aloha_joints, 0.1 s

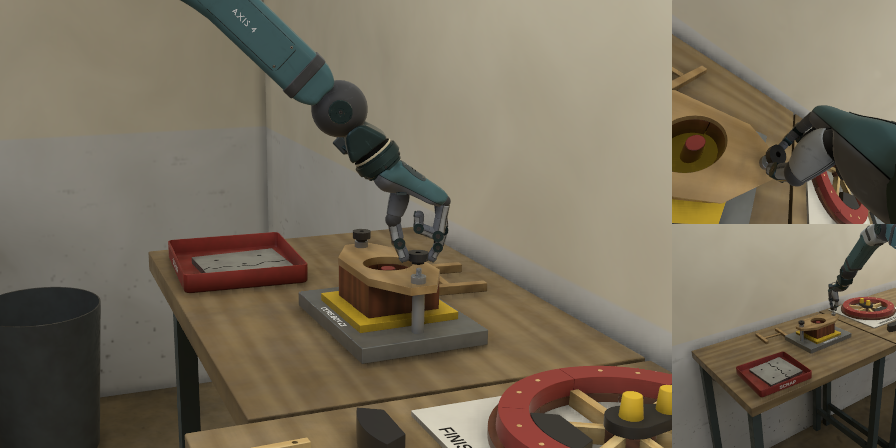R joints 36 68 66 9 0, 655 -412 995, 0 0 -100, 81 -59 0, 14, tips 16 26 124, 15 65 125, 7 45 63. Torso joints 848. Base. Camera -231 -1350 1361, 60 76 -24, 79 -62 0
[0.627, 1.192, 1.145, 0.159, 0.003, 0.14, 0.016, 0.026, 0.124, 0.015, 0.065, 0.125, 0.007, 0.045, 0.063, 0.848, 0.000, 0.000, 0.000]

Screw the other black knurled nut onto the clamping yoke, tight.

[0.627, 1.188, 1.150, 0.157, 0.003, 0.00, 0.016, 0.036, 0.121, 0.017, 0.054, 0.122, 0.007, 0.045, 0.063, 0.848, 0.000, 0.000, 0.000]
